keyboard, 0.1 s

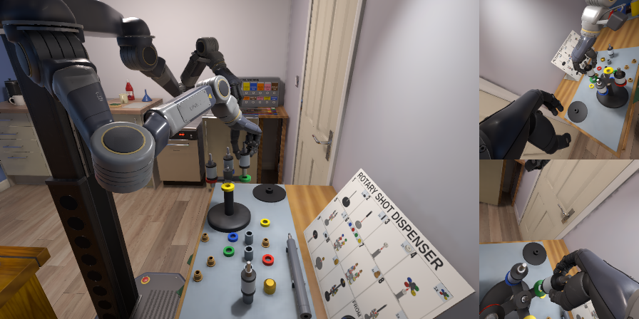R 15 301 705, 1 100 -1, 78 0 62, 27, tips 15 24 124, 24 66 125, 6 67 126, -10 42 56, -22 41 51. L -41 192 938, 0 100 0, -80 0 59, 44, tips 15 -17 124, 24 -76 125, 6 -76 125, -10 -40 66, -22 -39 59. Base. Camera 565, 0 42 91, 100 0 0

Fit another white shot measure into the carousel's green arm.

R> f5 s1 x14
